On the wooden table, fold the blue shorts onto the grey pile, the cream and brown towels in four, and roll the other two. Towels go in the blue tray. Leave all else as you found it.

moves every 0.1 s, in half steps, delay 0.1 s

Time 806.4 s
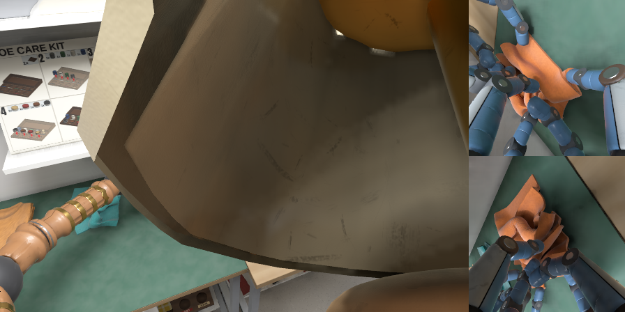C539 R454719469446579529530550419055t500480679i480500642m500555679r470500679e569636382 L430719453523580556530549418055t500555679i530500679m500480679r521500642e392634315

L501498499
hold
hold
R501500499 L500500497
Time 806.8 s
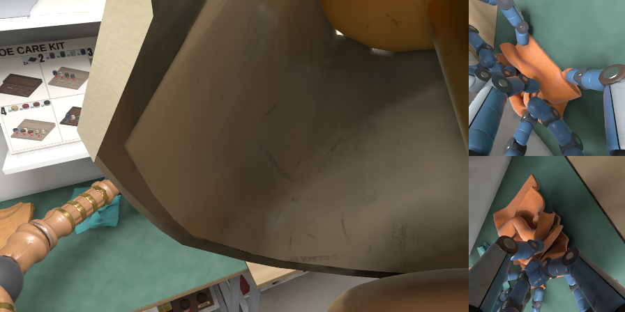C539 R454719469446579529530550419054t500480679i480500642m500554679r470500679e569636382 L430719453523580556530549418055t500555679i530500679m500480679r521500642e392634315

hold
R501500496 L503500497
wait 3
R500500497 L501500499
R500502497 L501502499
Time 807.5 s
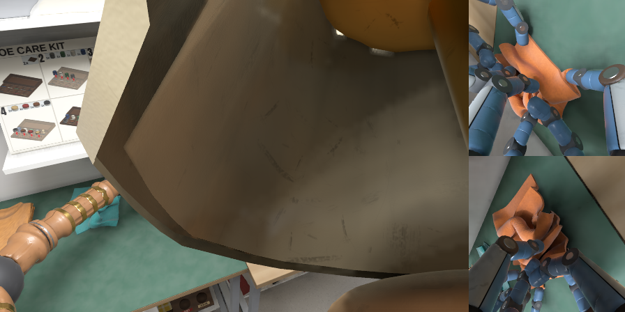C539 R454720469446579529530550419054t500480679i480500642m500554679r470500679e569637382 L430720453523580556530549418054t500554679i530500679m500480679r521500642e392634315

hold
L501500499503500500500
hold
hold
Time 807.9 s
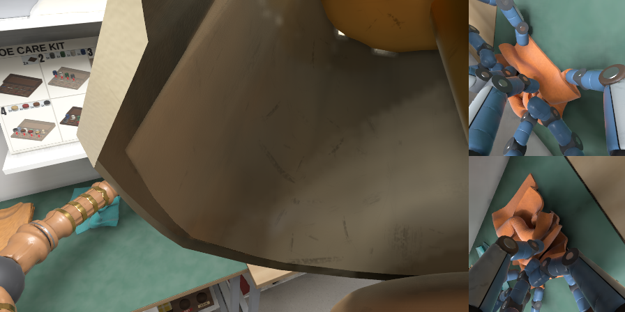C539 R454720469446579529530550419053t500480679i480500642m500553678r470500679e568637382 L430720453523579556529549418054t500554679i530500679m500480679r521500642e392635315

R501502499 L501504499
hold
L501504499
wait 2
R507502493 L497504491
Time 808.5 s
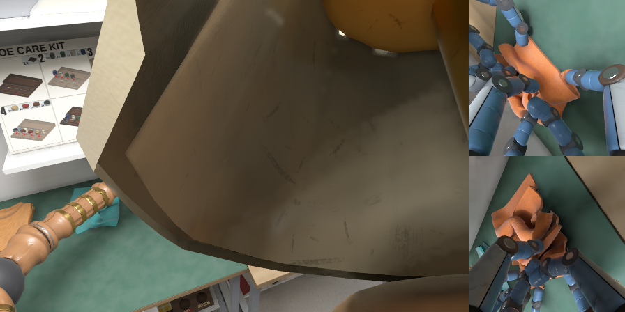C539 R455720469446579529530550418052t500480679i480500642m500552678r470500679e568637381 L430720453523579556529549418053t500553678i530500679m500480679r521500642e392635315

R513502487 L493502484
R516500482e517500500 L490502479e489498491
R517498480e516498502 L489500477e490498493
R517498483 L489500477
